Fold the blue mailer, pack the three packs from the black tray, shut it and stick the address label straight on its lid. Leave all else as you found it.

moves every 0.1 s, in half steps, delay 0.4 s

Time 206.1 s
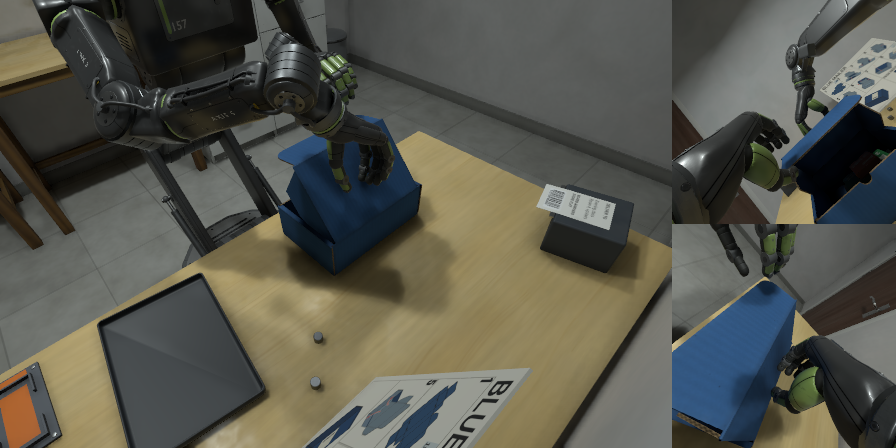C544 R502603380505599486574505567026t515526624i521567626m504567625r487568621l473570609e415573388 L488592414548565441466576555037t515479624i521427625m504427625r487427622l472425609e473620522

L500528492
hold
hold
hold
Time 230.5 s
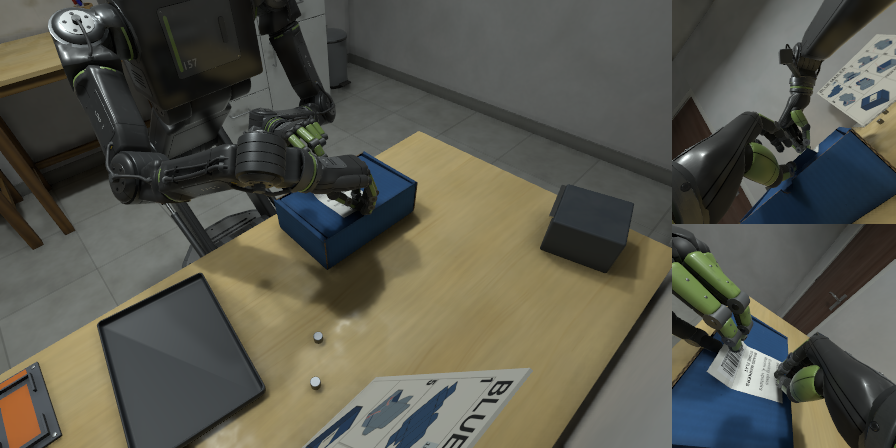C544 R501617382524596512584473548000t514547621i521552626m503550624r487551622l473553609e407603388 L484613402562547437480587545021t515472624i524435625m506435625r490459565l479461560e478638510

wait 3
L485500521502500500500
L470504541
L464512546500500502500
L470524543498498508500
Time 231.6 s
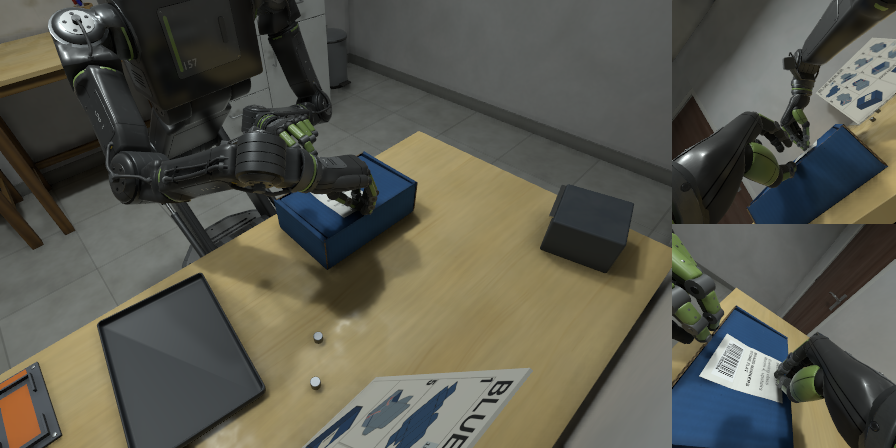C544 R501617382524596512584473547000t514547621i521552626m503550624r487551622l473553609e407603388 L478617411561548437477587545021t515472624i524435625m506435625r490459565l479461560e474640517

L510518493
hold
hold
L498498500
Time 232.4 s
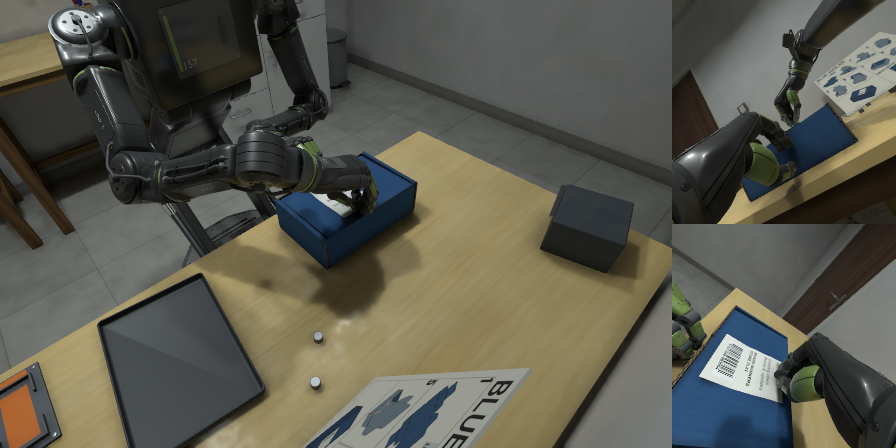C544 R501617382524596512584473547000t514547621i521552626m503550624r487551622l473553609e407603388 L478629411555553435466585541021t515472624i524435625m506435625r490459565l479461560e472640522

R468514544 Li501496501
R468514542502498504500 Li501495502m501495503
R470512537 Li501494501
R472512533 Li501494502m501494503
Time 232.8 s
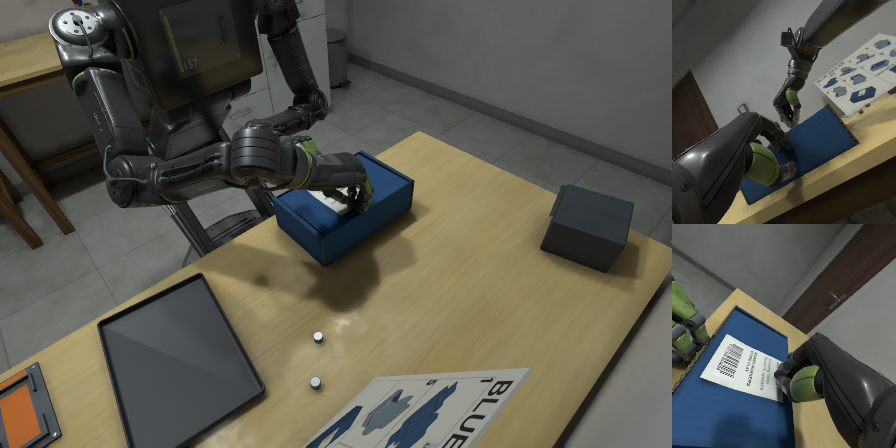C544 R498617385524596511585473546000t514547621i521552626m503551625r487551622l473553609e403607389 L478628412555553435466585540017t515472624i523439624m506439623r490459565l479461560e472641522

R472514533502502504500 Li501493501
R472514535 L506500496m500494502
R472514537 Li501493501m500494502
R472512535 Li501493502m500493502
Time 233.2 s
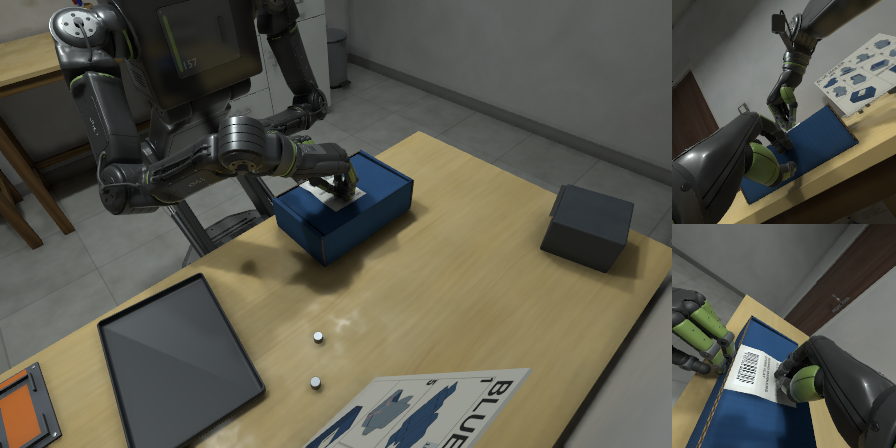C544 R491617394524596512585473546000t514546621i521552626m503549624r487551622l473553609e398611389 L478628412555553435466585540019t515471624i524438625m506438625r490459565l479461560e472641522

R472510531500500502500
R483510521
hold
hold
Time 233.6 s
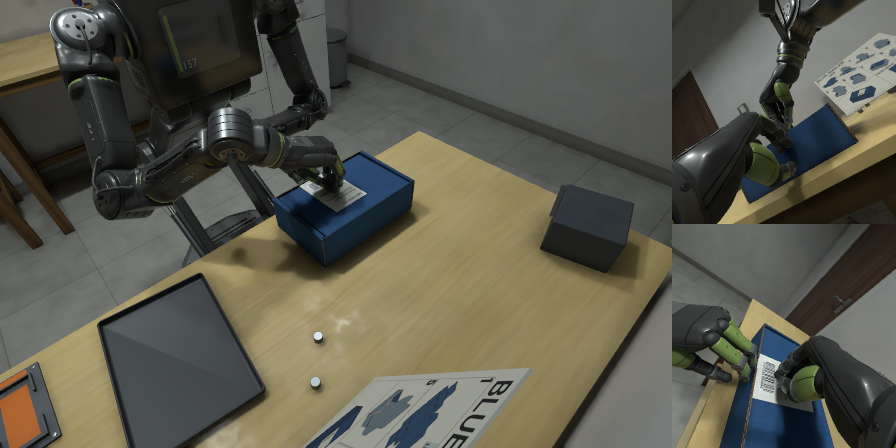C544 R486618400524596512585473545000t514546621i521552626m504549624r487551622l473553609e392615391 L478629412555553435466585541020t515471624i524436625m506436625r490459565l479461560e472641522

hold
hold
hold
Li500496501m500497501
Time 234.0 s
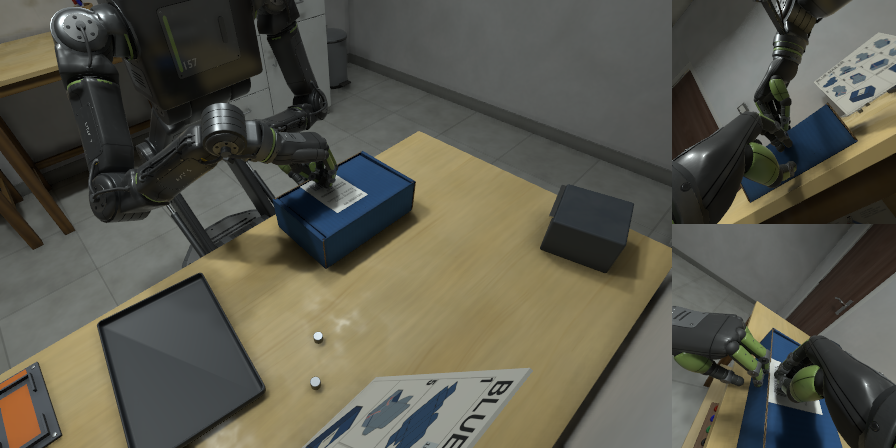C544 R484618403524596512585473545000t514546621i521552626m504549624r487551622l473553609e390616391 L478629412555553435466585541022t515471624i524434626m506434626r490459565l479461560e472641522

hold
Lm500498501
R498510502498500500500 L502496504t500511500i500484500m501486501
R498510504490500494500 L495494516t500521500i500472498m501473499
R498512504485500489500 L496488530t500519500i500470497m500471498e507498520
R498512504485500487500 L510476543i499476497m500482498e518494531
R498514502487500489500 L526470549500504500500i500494499m499500500e536486548
R500514500488500493500 L541466552498514500500i500508502m500508501
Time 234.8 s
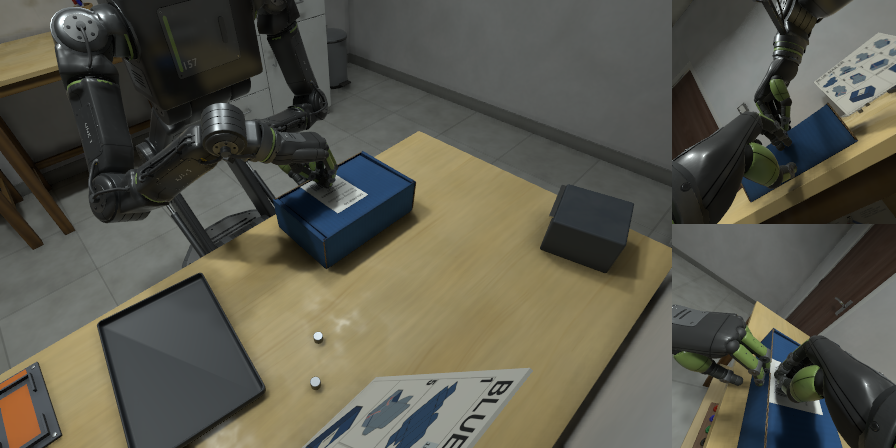C544 R484618403527596509584472546000t514546621i521552626m504549624r487551622l473553609e389617391 L477628413555553435466585541042t515480625i524423626m507422626r490459565l479461560e472641524

R500514500492502496500 L553464553496528498500i501512502m500509501
L565462553492540496500i500509501m500505500
R502514498498500502500 L569462554490546497500
L569464552492548498500i500502500
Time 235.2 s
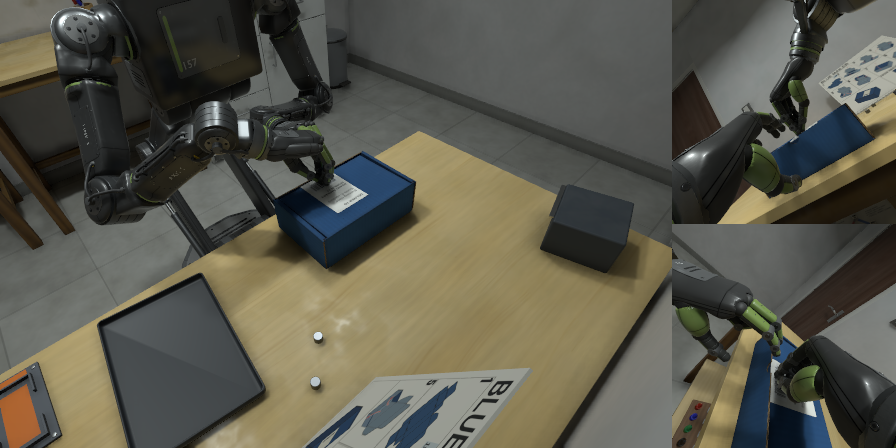C544 R483617403536593499581469549000t514546621i521552626m504549624r487551622l473553609e386619392 L483621424550552431469585542068t515492624i523408625m506411625r490459565l479461560e480637534

L564466545492546498500e553384593
Rt503508497m501497499 L550476535494536498500e521420565
Rt501499500i500497499m501500500 L539484526496528498500e512442541
Rt501495501i500499499m500501500 L535484522498524500500e517446525
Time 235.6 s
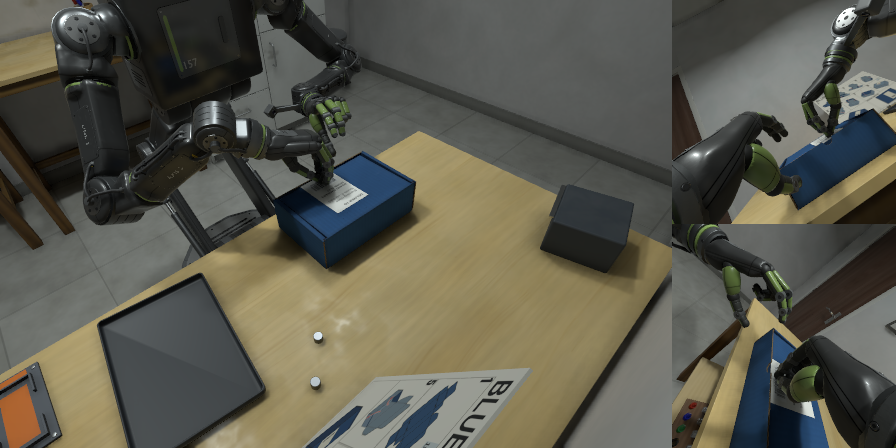C544 R484617403537593498581469549000t514546621i521551625m504549624r487551622l473553609e385620393 L495614434528547416484588544063t515492624i524414625m506414625r490459565l479461560e503614557

Rt501498500i500498499m500499500 L533484520498522500500e527436515
Rt502505498i499494498m500498499 L519490513498516500500e522454505
Rt502510497i499491497m500496499
Rm500497498
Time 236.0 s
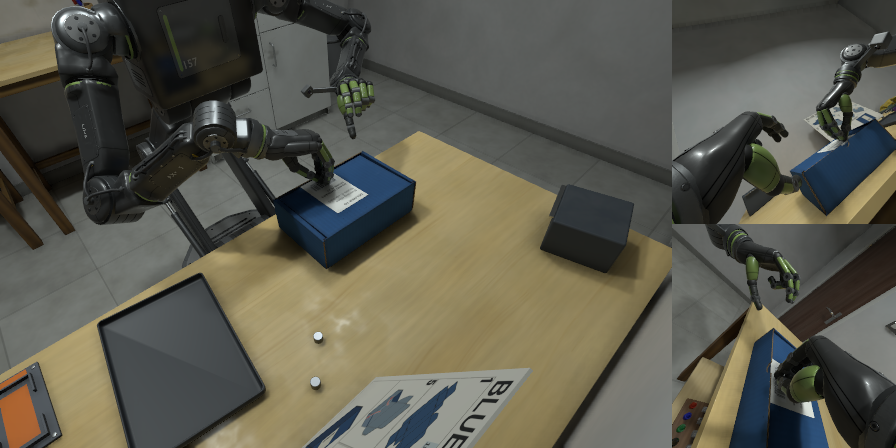C544 R484617403537593498581469549000t514545621i521552625m504550625r487551622l473553609e385619393 L505609441507544410497590543062t515492624i524415625m506414625r490459565l479461560e507598568

hold
Rm501497498
Rt503509496
hold
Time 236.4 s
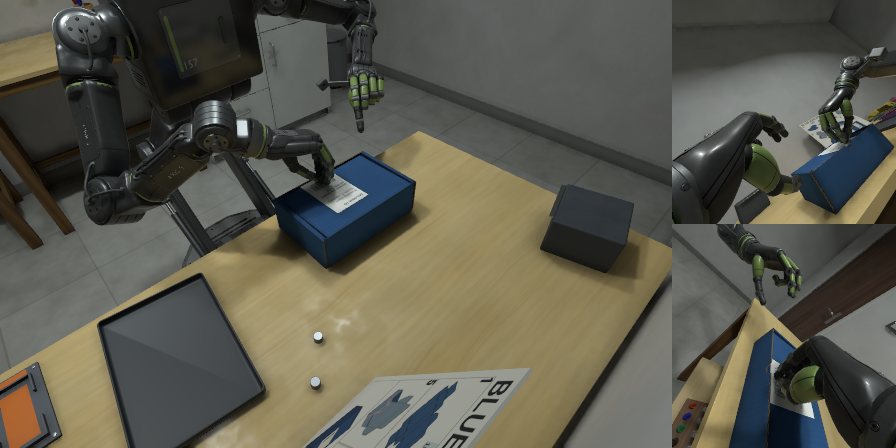C544 R484617403537593498581469549000t514546622i522551625m504549625r487551622l473553609e385620393 L506608443502543410500590543062t515492624i524415625m506414625r490459565l479461560e510592568

L500500496
hold
Rt502507498i499493497m500497499
Rt501498501i499498499m499500500
Rt500496501i500499499m500501500
R500508498t501498500i499498499m500500499
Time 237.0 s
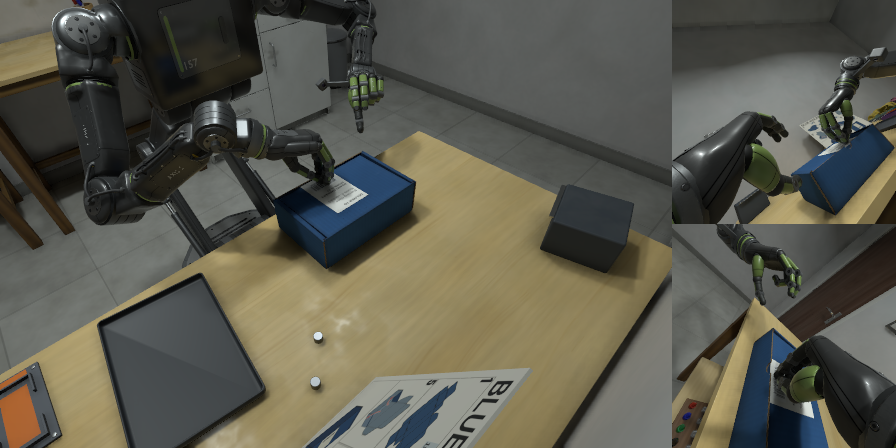C544 R484617403537593498581469549000t514545622i522551625m504549625r487551622l473553609e385620393 L506608442502543410500590543062t515492624i524415625m506414625r490459565l479461560e510593568

R500496500t502505498i499494498m501498499
R496476498500500500500t502510496i499491497m500496498
R488454491t502508498i499492497
R473444479502502500500t502509497i499491496
R456446462504506502500i498491496m501497498
R443452447508508504500t503509496
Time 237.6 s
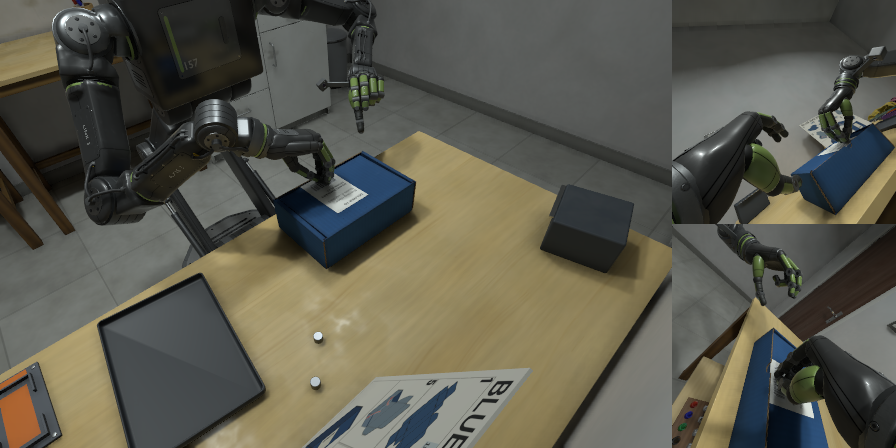C544 R484616403536593498581469549000t514545621i522552626m504549625r487551622l473553609e386619392 L507608442502543410499590543062t515492624i524415625m506414625r490459565l479461560e510593568

R431460436510510506500
R427466432512514509500
R425468430511514511500t502506498i499492497m500497499
R426468428511514511500t501497501i500497499m500499500
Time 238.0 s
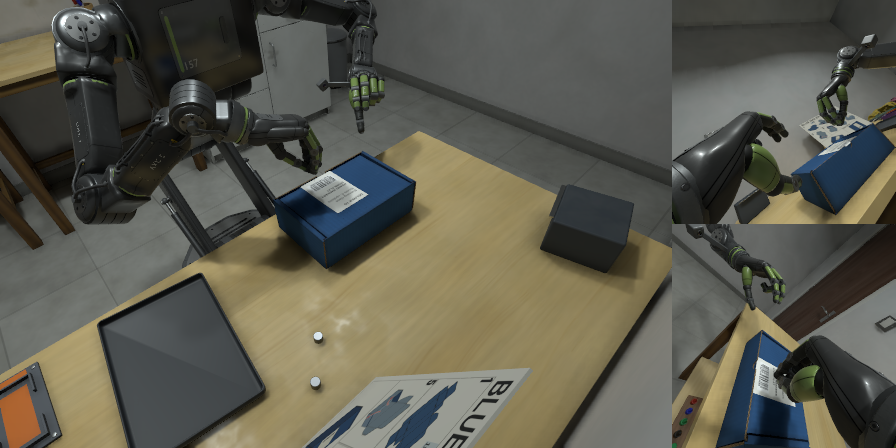C544 R474604394534594500584469544000t514546621i521552625m504549625r487551622l473553609e382613386 L507608442502543410499590543062t515492624i524415625m506414625r490459565l479461560e510593568

R427468430511514511500t501495501i500498499m500500501e461472484 L498498500
R441472443510510508500i500498500
R471486473
hold
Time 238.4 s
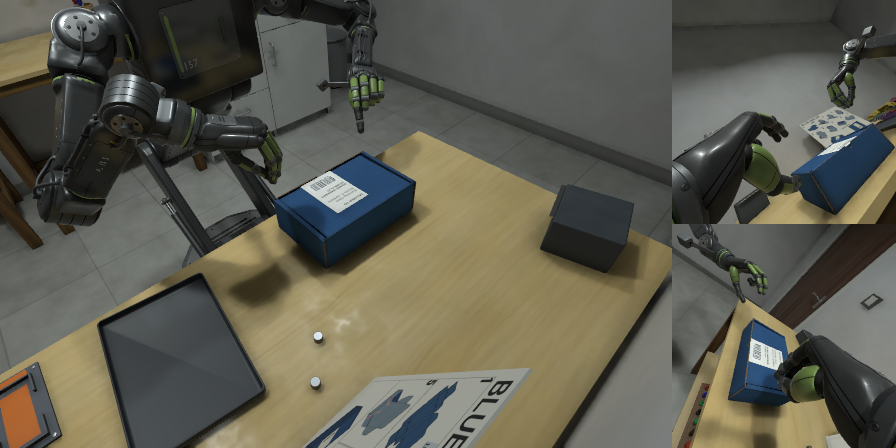C544 R460598380528596504590472534000t514546622i521552626m504550625r487551622l473553609e371607381 L506608442502543410500590543062t515492624i524415625m506414625r490459565l479461560e510593568

Rm500500499
R500498502500502500500i500499499
R498498502i500499499
R498498502500500500500
